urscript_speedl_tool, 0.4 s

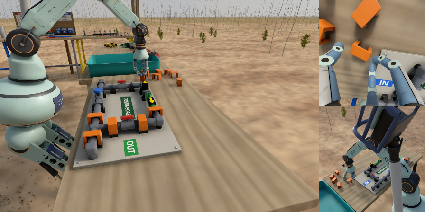R -111 320 1134, 0 100 0, -12 0 -99, 50, tips 0 -78 146, 9 5 147, -9 6 147. Base. Camera 1197, 0 43 90, 100 1 0

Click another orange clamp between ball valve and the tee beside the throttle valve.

speedl(in_tool([0.000, -0.007, 0.059, 0.00, 0.00, 0.00]), a=5)
rq_move(165)
set_thumb([0.000, 0.000, 0.000])
set_index([0.000, 0.000, 0.000])
set_middle([0.000, 0.000, 0.000])
set_base([0.000, 0.000, 0.000])
